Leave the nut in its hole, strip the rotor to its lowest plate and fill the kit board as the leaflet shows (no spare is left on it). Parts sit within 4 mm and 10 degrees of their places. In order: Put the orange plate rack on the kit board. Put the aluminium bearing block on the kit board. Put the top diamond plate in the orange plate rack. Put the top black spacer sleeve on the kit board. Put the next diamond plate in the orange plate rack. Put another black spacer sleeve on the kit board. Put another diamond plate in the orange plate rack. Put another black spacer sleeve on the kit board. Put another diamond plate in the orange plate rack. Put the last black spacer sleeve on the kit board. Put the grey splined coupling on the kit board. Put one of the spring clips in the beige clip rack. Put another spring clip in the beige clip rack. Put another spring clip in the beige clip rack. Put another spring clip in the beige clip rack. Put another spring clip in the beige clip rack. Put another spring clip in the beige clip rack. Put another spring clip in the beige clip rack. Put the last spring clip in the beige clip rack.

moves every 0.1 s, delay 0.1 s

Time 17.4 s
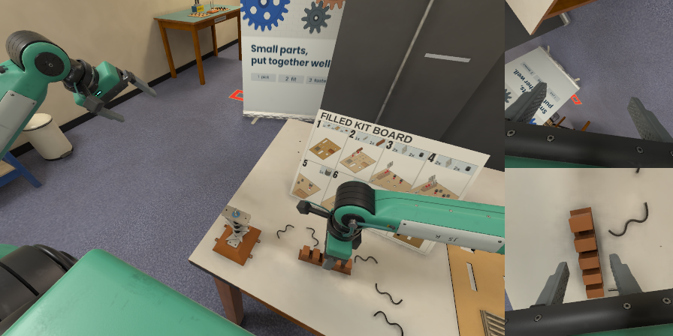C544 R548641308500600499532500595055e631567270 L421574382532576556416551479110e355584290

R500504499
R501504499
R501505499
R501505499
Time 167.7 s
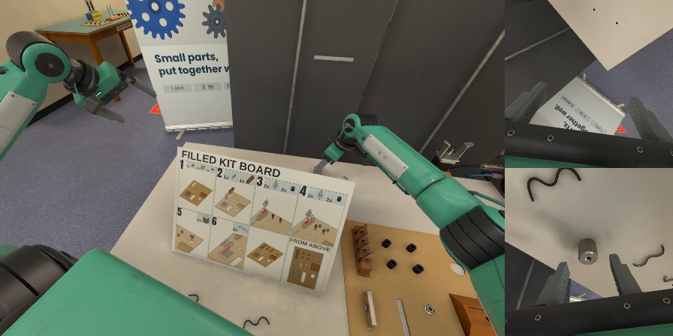C544 R563639392474594523434500425055e599586288 L421575381532576556416551479110e355584290

hold
R500500499
R500502499
R500503499
R500503499
R500503499
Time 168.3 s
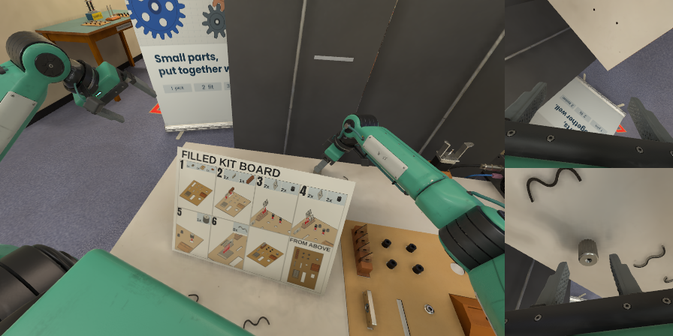C544 R563640392474594523434500425055e598586289 L421575381532576556416551479110e355584290

R500504499
R500504499
R500504499
R500504500
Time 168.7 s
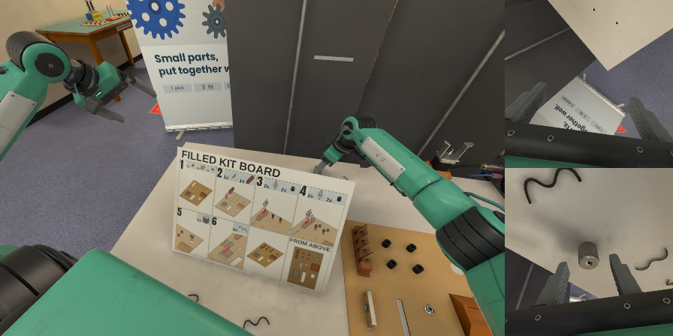C544 R563642392474594523434500425055e597587289 L421575381532576556416551479110e355584290

R499504500
R499503500
R499503500
R499504500
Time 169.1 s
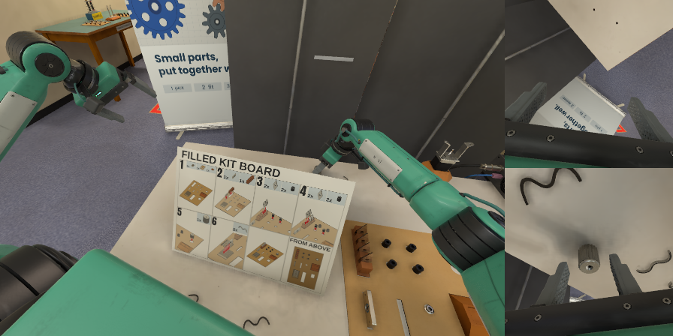C544 R563644393474594523434500425055e596587289 L421575381532576556416551479110e355584290

R498504499
R499504499
R499504500
hold
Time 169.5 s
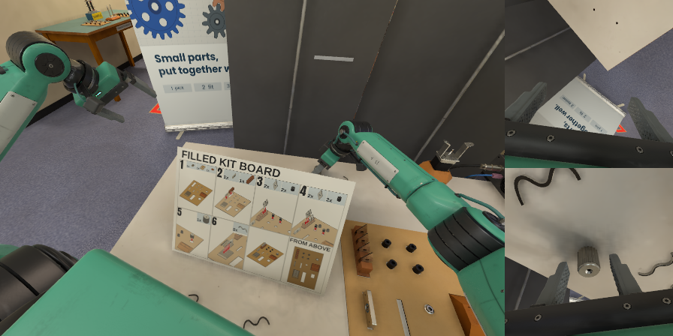C544 R562646393474594523434500425055e594588290 L421575381532576556416551479110e355584290

R500500499
hold
R500499498500500500460
R500499499500500500460
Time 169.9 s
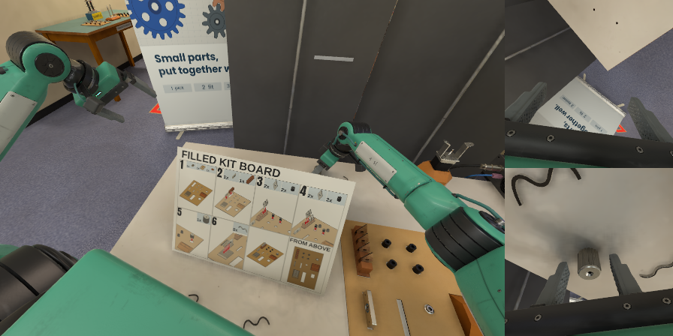C544 R562647394474594523434500425052e594588290 L421575381532576556416551479110e355584290

R500499499500500500460
R500498499500500500470
hold
hold
R501499498
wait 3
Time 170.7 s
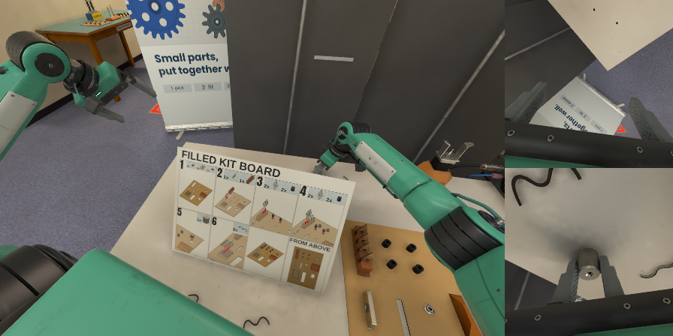C544 R562647394474594522434500425029e593588290 L421575381532576556416551479110e355584290

R500493498
R501486498
R504475494501497499500
R509468488501491498500
R518467478502483497500
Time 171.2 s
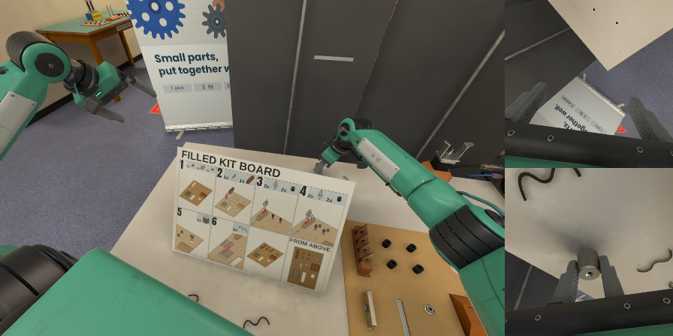C544 R563640392475594522436501423029e599585288 L421575381532576556416551479110e355584290

R526473469502476496500
R534483459502469495500
R539491451502464494500
R542497447501463495500
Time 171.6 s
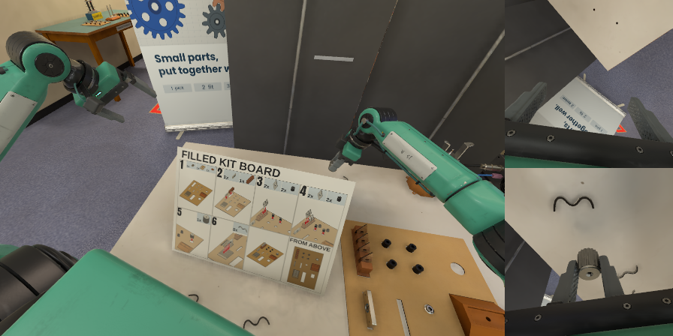C544 R574631379474595516470508405029e616583278 L421575381532576556416551479110e355584290

R543499446500464496500
R544500446500466497500
R544500446499468499500
R544500445498471500500
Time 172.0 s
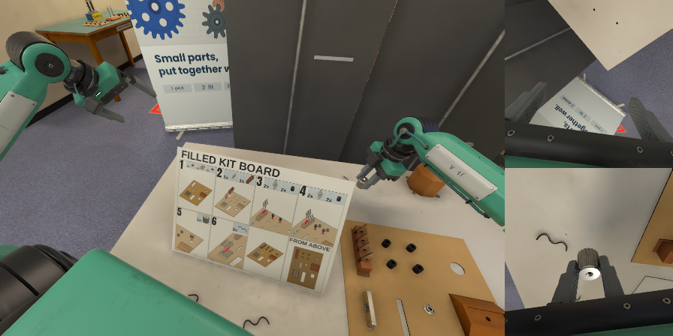C544 R592630357475597504520509402029e632583263 L421575381532576556416551479110e355584290

R544500446498474500500
R544501446498476501500
R544501446496478501500
R545502446495481501500
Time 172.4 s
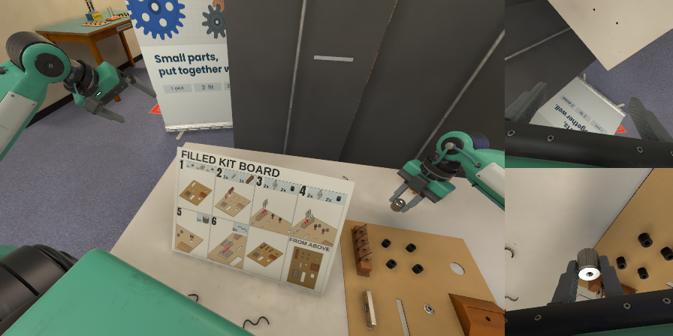C544 R610630335476597492554507416029e644582246 L420575382532576556416551479110e355584290

R544505447495484502500
R542509448495487502500
R539512452495490501500
R532515460495493501500
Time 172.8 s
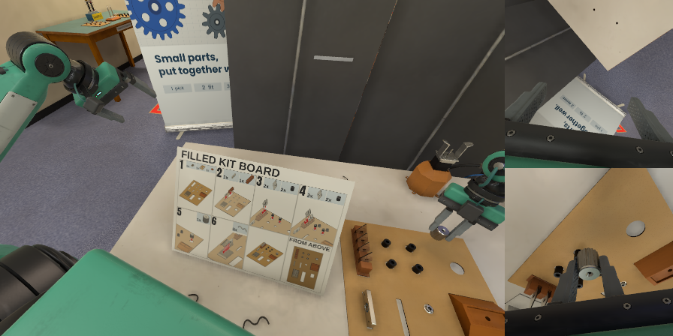C544 R627633314477595481571503429029e651580230 L420575382532576556416551479110e355584290

R524516471496496501500
R514514482498498500500
R507511491499499500500
R502507496
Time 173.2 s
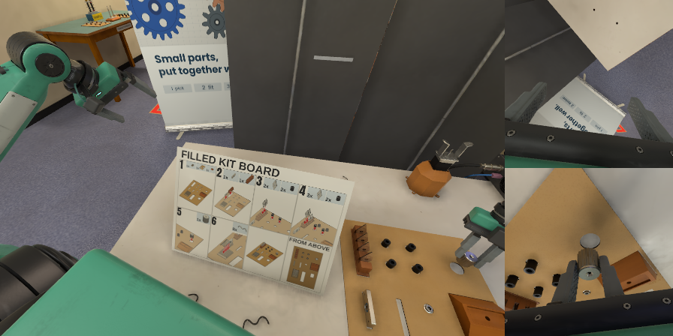C544 R636640303477594475574500433029e652581224 L420575382532576556416551479110e354584291

R500505499
R500502499
hold
hold
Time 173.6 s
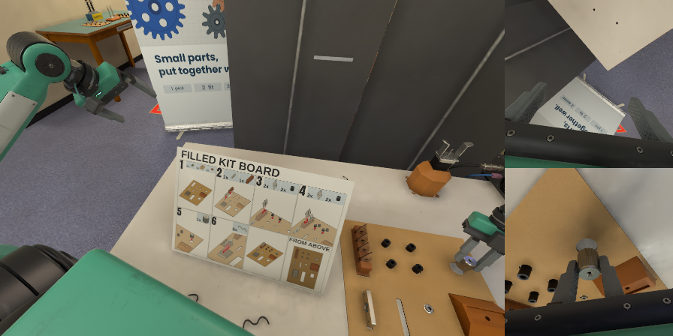C544 R637642303477594474575500433029e652582224 L420575382532576556416551479110e355584290

hold
hold
hold
R499499500
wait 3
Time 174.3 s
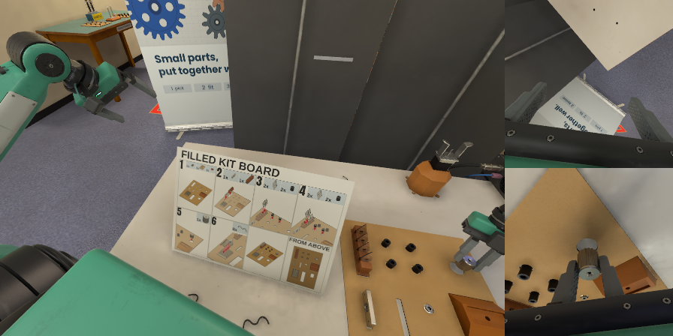C544 R636642303477594475574500433029e652582224 L420575382532576556416551479110e355584290

R500502499
R500504499500500499500
R499505499
R499505500
R500504499
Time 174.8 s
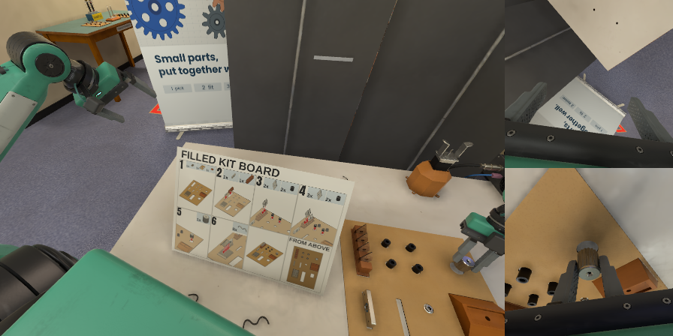C544 R636644303478594474574500433029e652583224 L420575382532576556416551479110e355584290

R500504499
R500505499
R500506499
R500504499
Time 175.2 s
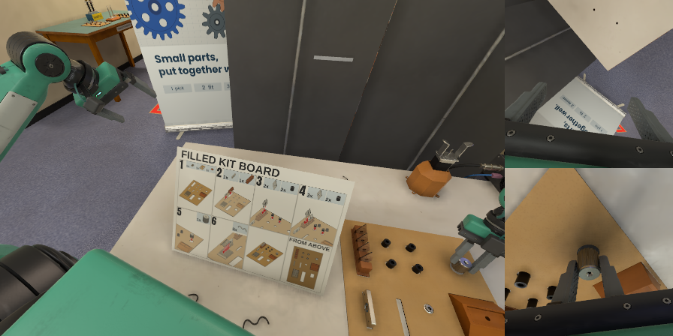C544 R636646303478594474574499433029e651584225 L420575382532576556416551479110e355584290

R500502499
R500501499
hold
hold
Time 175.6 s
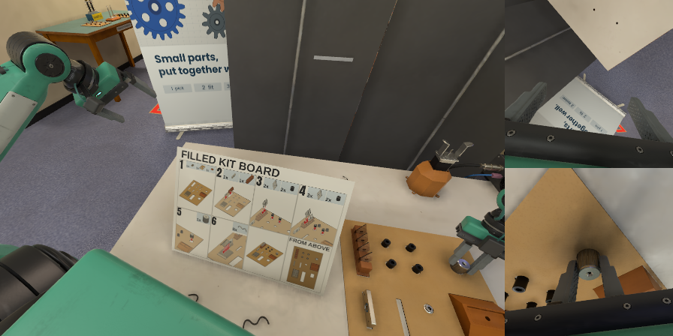C544 R636647303478594474574499433029e651584225 L420575382532576556416551479110e355584290

R499500499500500500515
hold
hold
hold
R501496500
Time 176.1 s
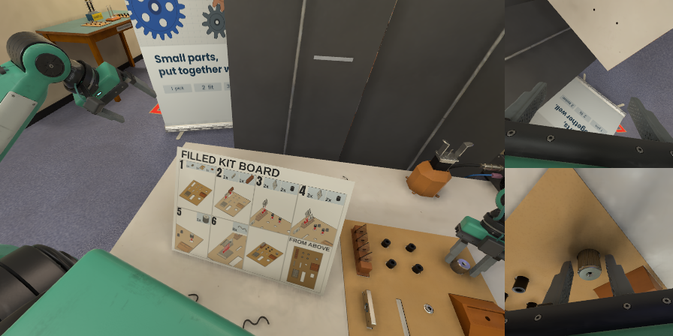C544 R636647303478594474574499433044e651584225 L420575382532576556416551479110e355584290

R501492500
R501484501
R502476501
R503475501
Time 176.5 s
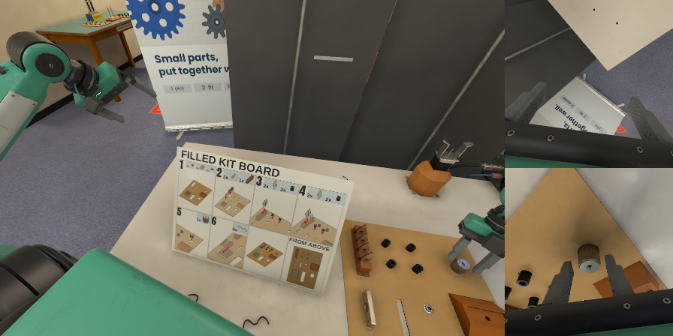C544 R637641304478594474575499433044e652582225 L420575382532576556416551479110e355584290

R502481501
R501489500
R500495500
hold
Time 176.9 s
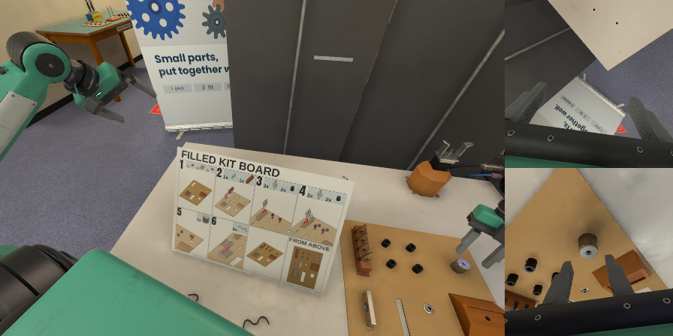C544 R637636304478594474574499433044e652580225 L420575382532576556416551479110e355584290

R500499499
hold
Re501492503
Re503482504
Re503478505
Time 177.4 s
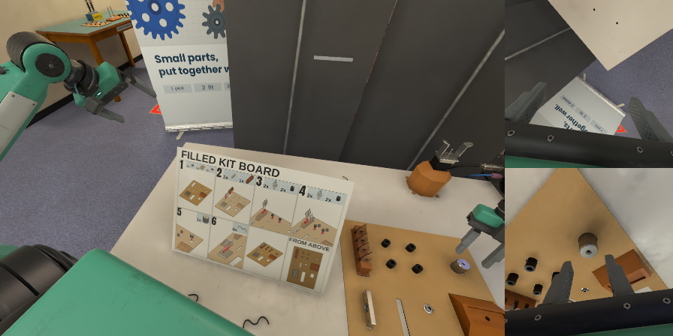C544 R637636304478594474575499433044e653577226 L420575382532576556416551479110e355584290

Re503476505
R500499499e502476506
Re501477507
Re500476508
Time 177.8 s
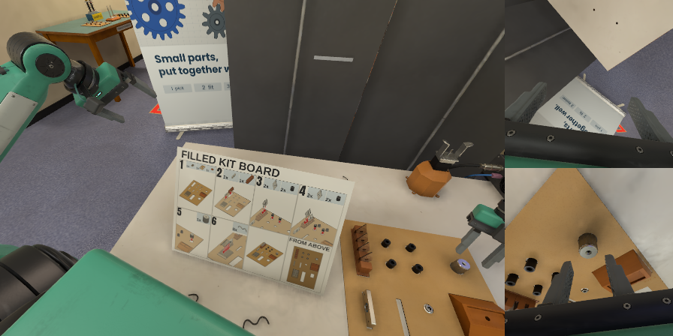C544 R637637304478594474574499433044e654567227 L420575382532576556416551479110e355585290

Re500475507
Re499476509
Re497477510
Re496476511
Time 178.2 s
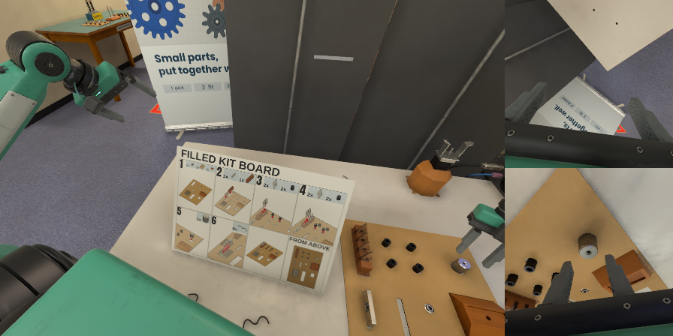C544 R637636304478594474574499433044e654558229 L420575382532576556416551479110e355584290

R500501498
hold
L500499499
hold
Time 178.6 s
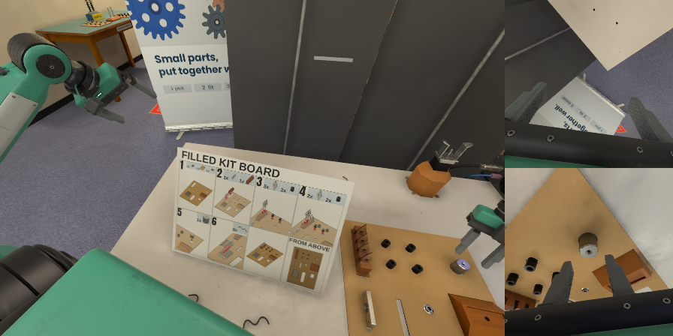C544 R637636304478594474574500433044e653553231 L420575382532576556416551479110e355585290

hold
R501494498501499500500 L500492499
R503487496503497499500 L500484498
R508476490508494498500 L500480498
R513466484513490497500 L500482498500500500473
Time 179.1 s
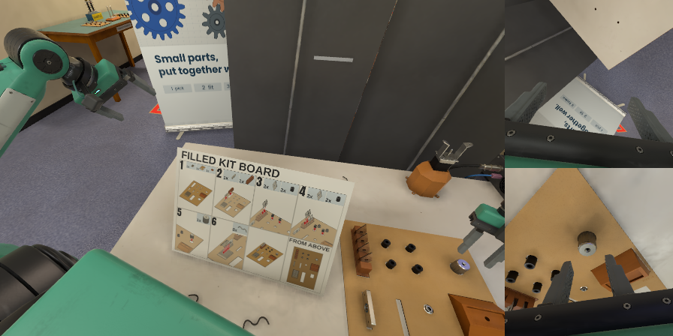C544 R638633303479595477576501436044e655551225 L420571382532576556416551479110e354582292

R521456477519485495500 L500488498
R526449472523480492481
R529445469525477489500
R531443468526476487500
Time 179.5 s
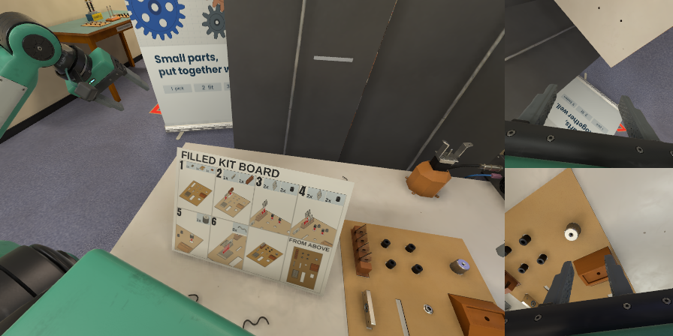C544 R647614294491600502590509457025e657548196 L420568382532576556416551479083e354580293

R531443467525476484500
R531443467524477482500
R530444468522479480500
R528447469520481479500e478526448
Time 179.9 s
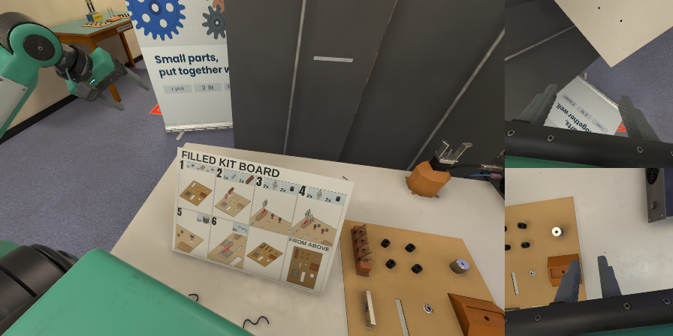C544 R660590280508592537600494492025e650556165 L420568382532576556416551479083e354579293

R523456474516484482500e481525461
R518467481512488486500e486521474
R511484489507493491500
R505498494503497495500
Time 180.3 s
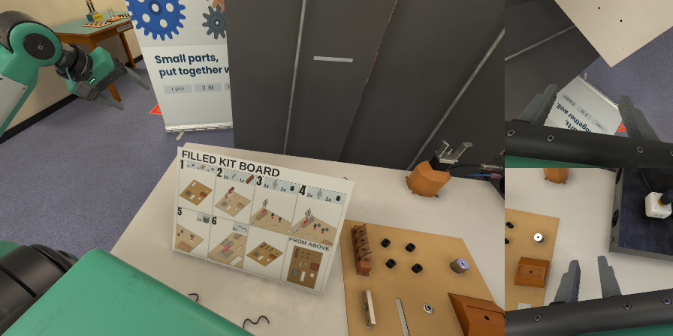C544 R669573271519578559595470509025e644565153 L421567382532576556416551479083e354579294

R502503497
R500504498
hold
hold
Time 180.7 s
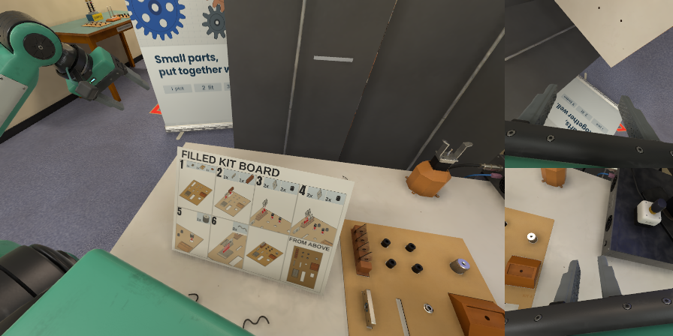C544 R670574269521577560594467510025e643566151 L421567382532576556416551479083e354579293

hold
R500500499
hold
L499500499
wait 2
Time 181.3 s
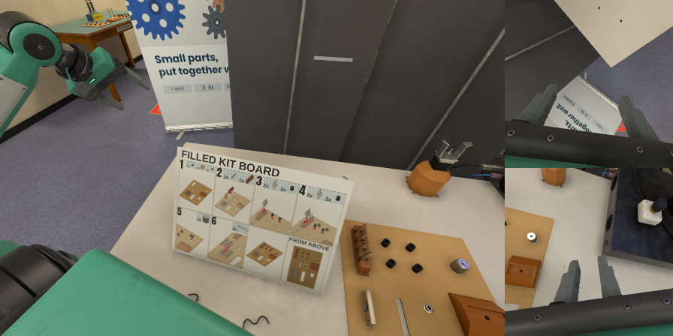C544 R670574269521577560594467510025e643566151 L420567382532576556416551479083e354579293

hold
L499499499 B497500500
B488500500
B476499500
B463499500
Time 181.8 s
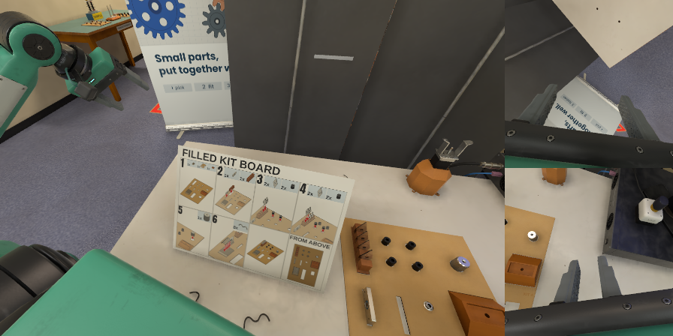C544 R670575269520577560594467510025e642566149 L420568382532577555416550479083e354579292

B452498499
B443498499
B438498500
B435498500
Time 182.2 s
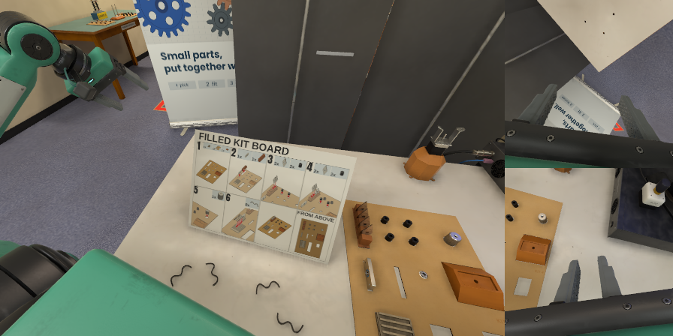C544 R670574269521577560594467510025e643566151 L420567382532576556416551479083e354580293

B435498499
L500500500 B438498499
B444499500
B452499500
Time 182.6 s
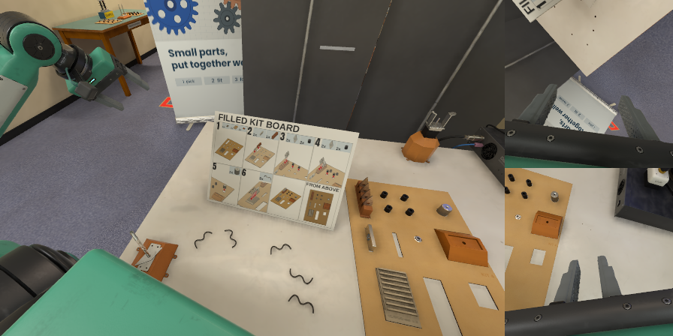C544 R670574270521577561594467510025e644566152 L420567383532576556416551479083e354579294

B463499500
B475499500
B488500500
hold
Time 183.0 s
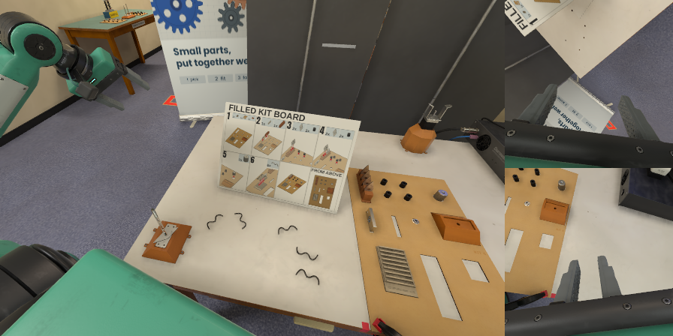C544 R671574270521577561594467510025e644566152 L420567383532576556416551479083e355579295

hold
hold
hold
hold
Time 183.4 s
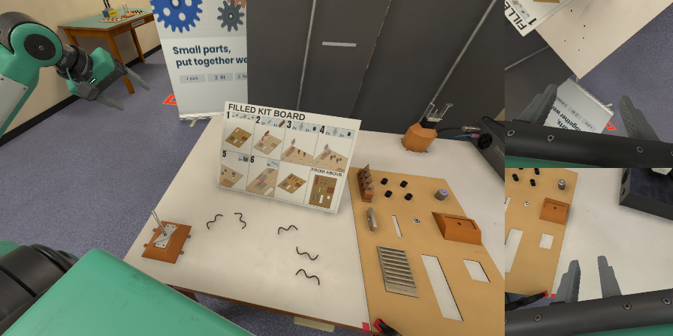C544 R670574269521577560594467510025e643566151 L420568382532577556416551479083e354579293

hold
hold
L503500497500504503500
L507500492501509508500
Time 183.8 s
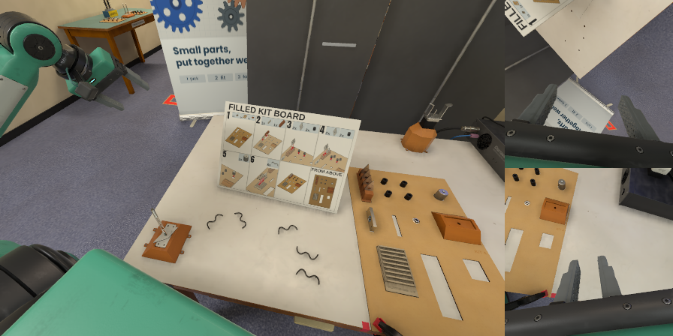C544 R670574269521577560594467510025e643566151 L421568382532577555415549481083e354579293

L515500486502516514500
L522500481502524520500
L528500477502532525500
L532502473502539527500
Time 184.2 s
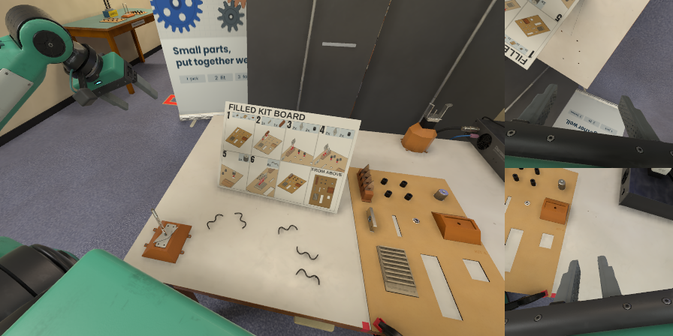C544 R670574269521577560594467510025e643566151 L429568375527584547404524513083e354569296

L534508471501542527500
L534515470500544527500
L533526471499545524500
L534536471498547522500
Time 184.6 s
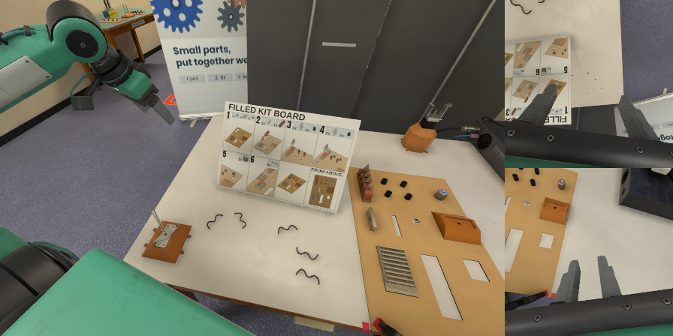C544 R670574269521577560594467510025e643566151 L444575363519593533428490569083e356550301

L534545471497547520500e517460519
L534550471496548519500e525458526
L534553471494548516500e533458531
L534552471493548513500e541461536
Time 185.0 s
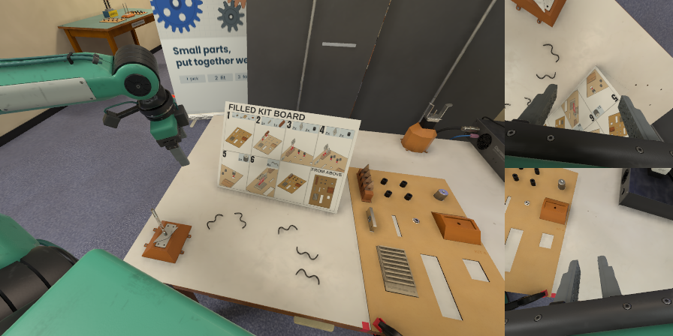C544 R670574269521577560594467510025e643566151 L458595351509598516493484599083e366532311

L532552472492545511500e547472541
L527551476493539508500
L520552483494530505500
L514552488496521502500
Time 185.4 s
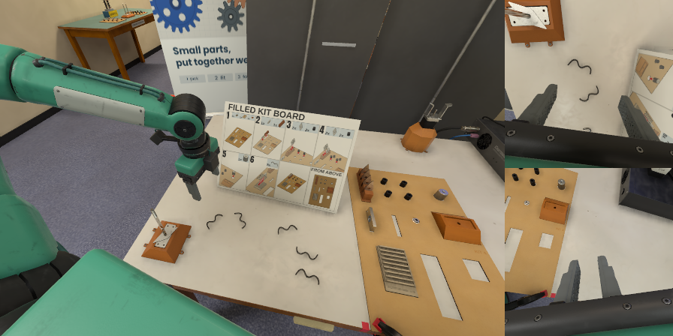C544 R670575269521577560594467510025e643566151 L469617341500600503550498587083e385523328

L507551494498511500500e534502525
L502549498e530506521
L500543500e525508518
L499536500e525504515
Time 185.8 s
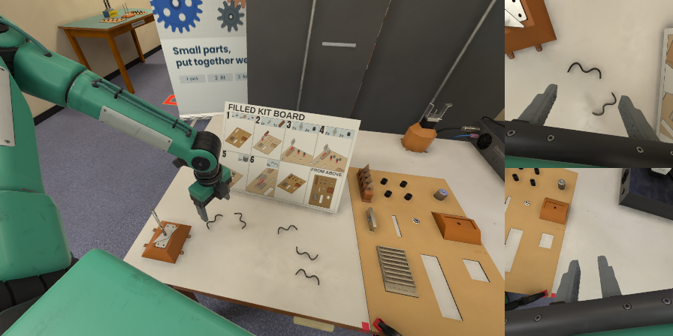C544 R670575269521577560594467510025e643566151 L471638339500600500558500581083e398525337

L499524500e519501510
L499514499
L499505500
L499501500
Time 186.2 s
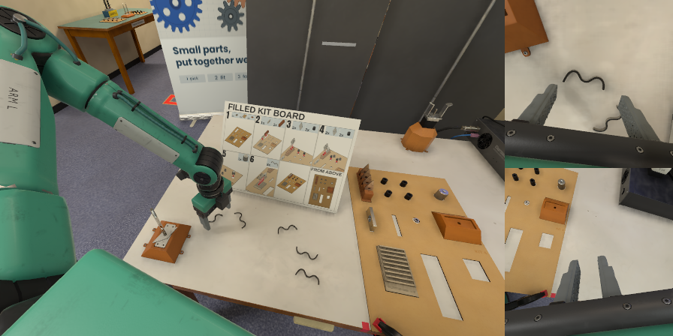C544 R670574269521577560594467510025e643566151 L471645339500600501558499582083e403526340

hold
hold
L498501499500501500500
L496504498500502500500
L495507497500503500500
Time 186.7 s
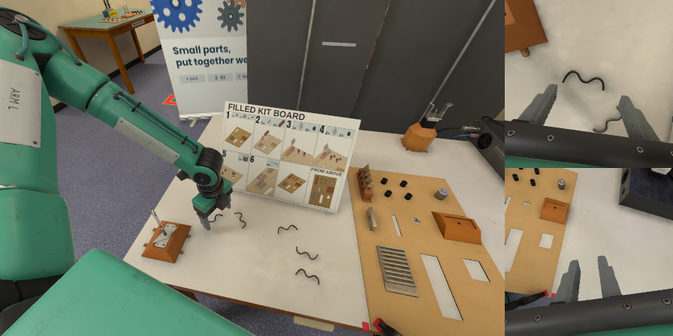C544 R670574269521577560594467510025e643566151 L471645339500600501559499581083e403526340

L494509497500503500500
L495509498500502500500
L497509499
L499507499
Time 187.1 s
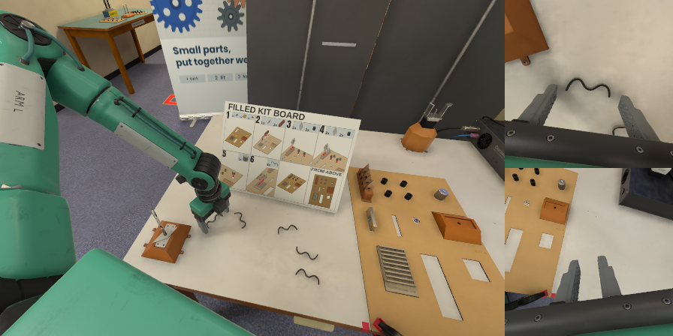C544 R670574269521577560594467510025e643566151 L469649339500600501561499579083e403529341

L499504499
hold
L499501499
L499501499500501500476
hold
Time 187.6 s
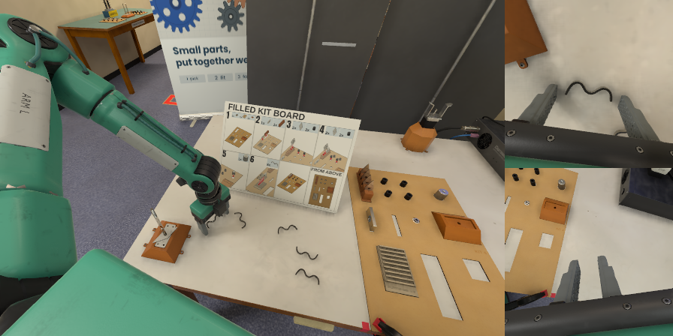C544 R670574269521577560594467510025e643566151 L469651339500600500561500579083e404529342

L500500501501500499500
hold
hold
L500501501501500499495
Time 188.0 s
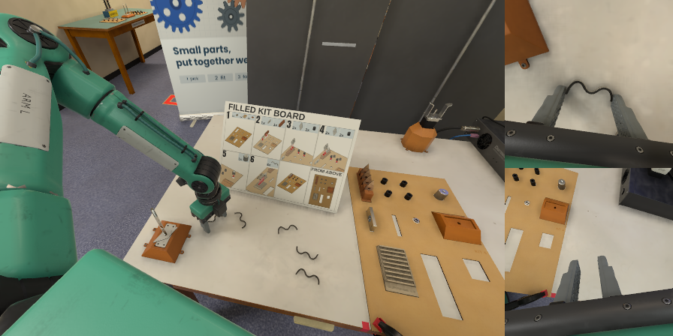C544 R670574269521577560594467510025e643566151 L469651338500600500562500579062e404529342

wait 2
R503495498 L500496501
R508491496 L499491501
R515485493 L497482500500500500500
R517482492 L495473500
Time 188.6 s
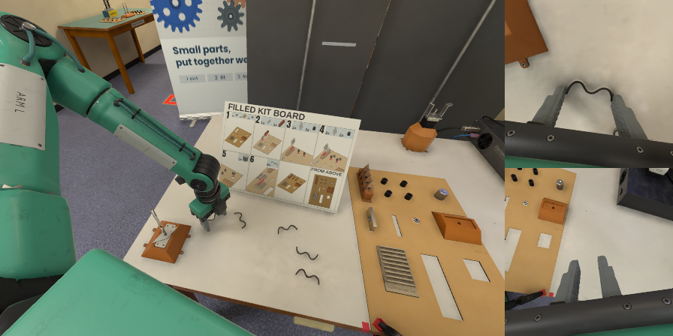C544 R674571268521577560594467510025e643565151 L469647339501600501562499579062e402527339

R507484498502498502500 L495464501500499500500
R491489507503495504500 L496459502499496499500
R471493518505492506500 L502456504498489498500
R455496526507489507500 L510455505497481497500
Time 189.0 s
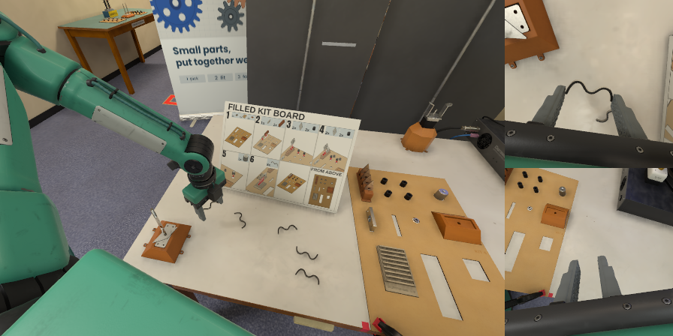C544 R671567271512575565595472515025e644564153 L468631340502600500556499583062e393519332

R444498533509486507500 L520455507496470496500
R439498535509484507500 L527455508494462495500
R436498537509482506500 L533455509491456494500e509485497
R435497537510482504500 L536455509490452494500e512483498
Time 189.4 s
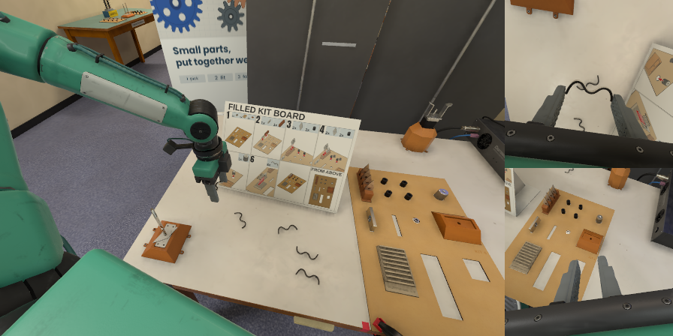C544 R647566286490567574592478533025e647560158 L479612344510599495506505600062e394512328

R435497536511482501500 L537455510488451496500
R435497535511482499500 L537455509487451498500
R437497535511482497500 L537457509486452500500e522487504
R436497536512481495500e512478538 L537459509486452502500e519500510
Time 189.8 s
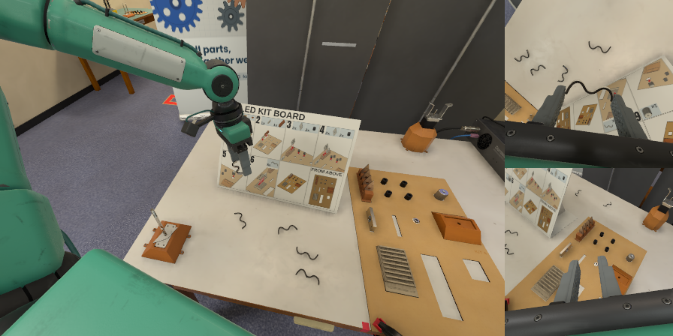C544 R621565301471556578581471551025e651554169 L495593348519597488440521577062e403503328

R436497536514481493500e511476543 L536467510485453504500e522506515
R437497536514482490500 L537474509484453505500e528506517
R437498535515483488500 L539484508484453507500e533509520
R437499535516483487500 L540492507484453509500e537512521
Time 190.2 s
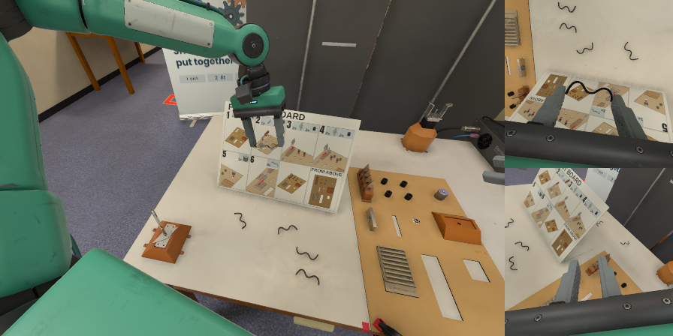C544 R595565316458546578560450562025e655544188 L511582352521596480404524515062e414505334

R438501535517483485500 L538497507485455511500e539512519
R438504535518484482500 L535498507486459511500e535520520
R438509534519484480500 L528500505489466509500e524533522
R437512535519484478500 L521502503492474507500e515544523
